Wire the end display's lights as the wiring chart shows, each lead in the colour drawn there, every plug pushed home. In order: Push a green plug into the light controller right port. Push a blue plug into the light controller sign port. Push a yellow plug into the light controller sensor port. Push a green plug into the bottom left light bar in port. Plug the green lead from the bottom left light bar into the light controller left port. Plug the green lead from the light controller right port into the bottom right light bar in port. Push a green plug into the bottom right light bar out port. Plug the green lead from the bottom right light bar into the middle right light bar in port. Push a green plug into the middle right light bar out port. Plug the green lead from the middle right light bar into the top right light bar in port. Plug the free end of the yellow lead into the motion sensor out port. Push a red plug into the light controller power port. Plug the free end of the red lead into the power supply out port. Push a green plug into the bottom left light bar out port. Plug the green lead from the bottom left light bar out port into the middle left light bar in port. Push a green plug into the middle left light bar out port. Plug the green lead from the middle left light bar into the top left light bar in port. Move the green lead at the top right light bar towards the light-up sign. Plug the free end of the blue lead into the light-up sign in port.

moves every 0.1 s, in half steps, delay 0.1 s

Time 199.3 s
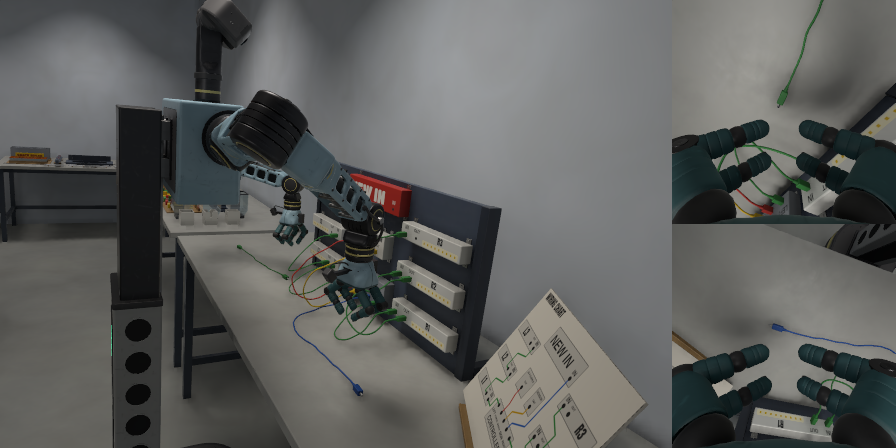C513 R519602483501600502432500573024t519480609i519520609m481520609r481480609e475507433 L469619656502600497560501580024t519520609i519480609m481480609r481520609e395543667

L463592529502562500500
L471580524500546500500
L482564516500526500500
L493538507
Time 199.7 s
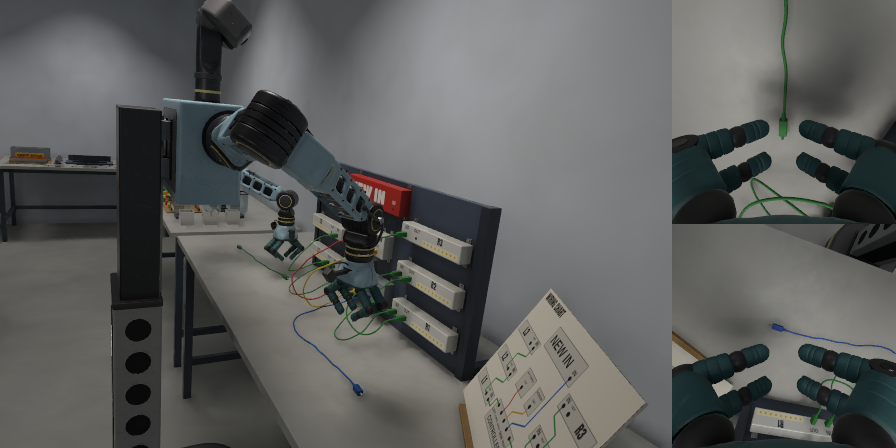C513 R518602484502600502432500573024t519480609i519520609m481520609r481480609e475506433 L465633660501600497581501559024t519520609i519480609m481480609r481520609e395546666

L496518502
hold
hold
hold
L498514498502500498500
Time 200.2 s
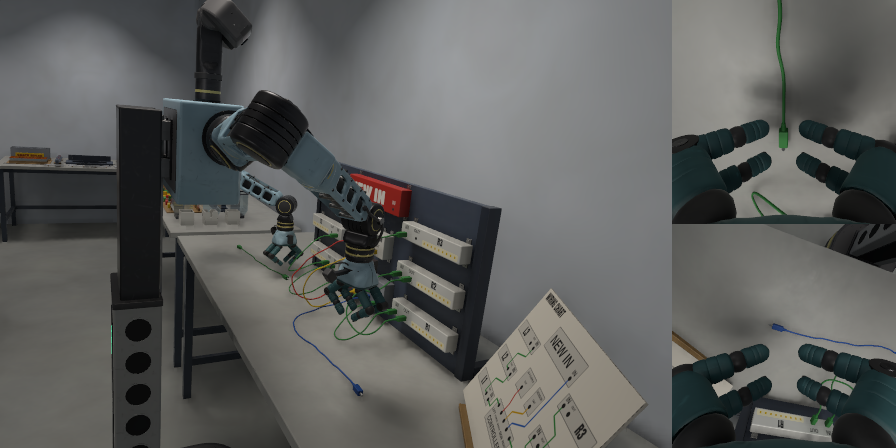C513 R519602483501600502432500573024t519480609i519520609m481520609r481480609e475506433 L464635661501600497582501558024t519520609i519480609m481480609r481520609e395547665

L498530498
L496544499
L496548499
L498544498
